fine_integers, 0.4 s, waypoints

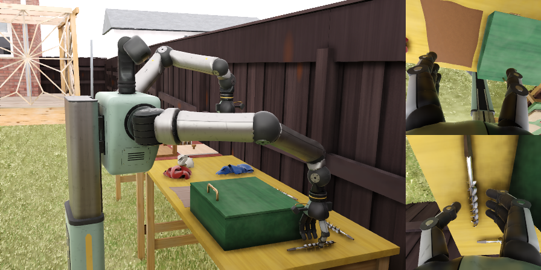R 622 -400 35, 1 -1 -100, 11 99 -1, 47, tips 0 -33 145, 23 32 146, 0 32 146, -23 32 146. L 542 141 337, 0 0 -100, 0 -100 0, 126, tips 0 76 145, 23 -74 147, 0 -74 147, -23 -74 147. Base. Camera -266 -1381 634, 41 90 -18, 91 -41 1
62213,-39991,3514,1745,31307,-89,4737,0,-3332,14469,2303,3175,14629,0,3175,14629,-2303,3175,14629,54169,14091,33689,-31398,-9,37,12610,0,7573,14487,2303,-7403,14656,0,-7403,14656,-2303,-7403,14656,0,0,0

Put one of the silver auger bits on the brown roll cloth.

62270,-39933,1628,1736,31296,-85,4812,0,-3378,14476,2303,3212,14635,0,3212,14635,-2303,3212,14635,54158,14094,33695,-31407,-11,22,12610,0,7573,14487,2303,-7403,14656,0,-7403,14656,-2303,-7403,14656,0,0,0
